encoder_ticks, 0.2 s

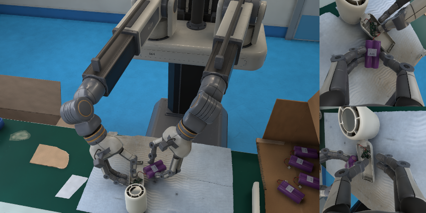R joints 7 87 203 33 -82 65, 706 -123 783, 16 52 -84, 29 -83 -47, 16, tips 0 -17 146, 12 15 147, -12 16 147. L joints -10 87 141 28 -69 55, 663 -45 789, 25 -49 -84, -65 -72 23, 30, tips 0 23 145, 12 -23 146, -12 -25 146. Torso joints 508. Camera 1151 61 1503, -72 -14 -68, -18 98 -1
2133,3040,203,2424,1110,2788,16,0,-17,146,12,15,147,-12,16,147,1937,3043,141,2370,1267,2678,30,0,23,145,12,-23,146,-12,-25,146,508

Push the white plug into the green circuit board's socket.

2128,3043,202,2411,1109,2796,11,0,-13,145,12,16,147,-12,16,147,1937,3047,142,2370,1259,2682,15,0,12,142,12,-16,144,-12,-14,143,508
